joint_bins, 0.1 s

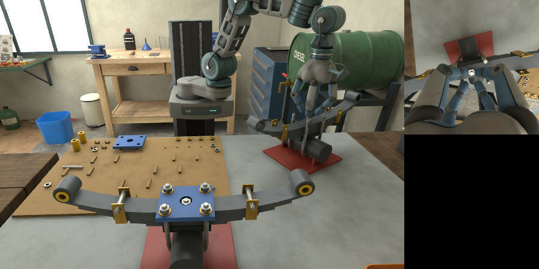R joints -47 6 20 88 -1 72 163, 478 392 182, 0 0 -100, -51 -86 0, 25, tips 0 -22 158, 22 0 157, 0 22 157, -23 0 158. Torso joints 591. Base. Camera 1216 36 487, -89 1 -46, 2 100 -2

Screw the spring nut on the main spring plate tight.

128 128 128 127 128 129 128 41 128 128 128 128 128 128 128 128 128 128 128 128 128 128 128 128
